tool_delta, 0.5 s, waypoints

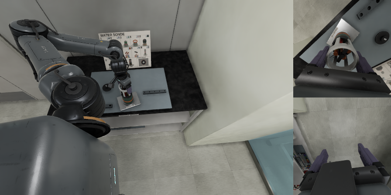R 350 785 -300, 0 100 0, 21 0 -98, 94. L -140 651 447, 1 100 0, -71 0 70, 76. Base. Head 78 60. Camera 1622, 0 87 50, 100 0 0

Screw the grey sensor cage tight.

R501500500 L499499500501500621491 B500500500
